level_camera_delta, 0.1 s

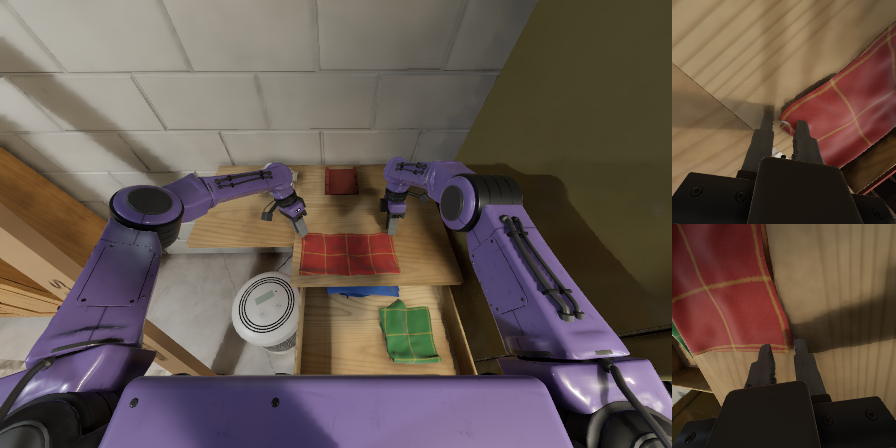R 192 652 446, 0 94 -34, -1 34 94, 24. L -122 651 439, 24 94 -25, 66 -35 -66, 24. Base. Head 0 54. Camera 1529, 0 81 58, 100 0 0

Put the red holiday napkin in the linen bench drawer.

R500481505500500500502 L496481505500500500502 B500500500 E500499
